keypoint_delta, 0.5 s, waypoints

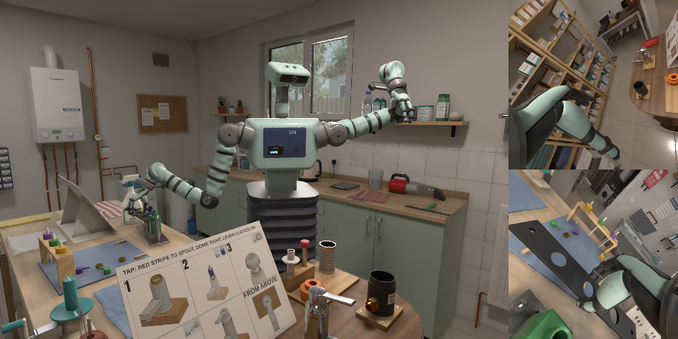R -526 423 1312, -1 100 0, -77 -1 -64, 37, tips 13 15 104, 18 64 105, 4 64 105. L 518 10 1091, 0 100 0, -9 0 100, 81, tips 13 10 103, 18 -89 104, 3 -90 105. Base. Camera 571, 0 17 99, 100 1 0

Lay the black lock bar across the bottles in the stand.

R516475596493499488509500515t502521495i499485496m500493498 L500500502500500499500500499 B500500500
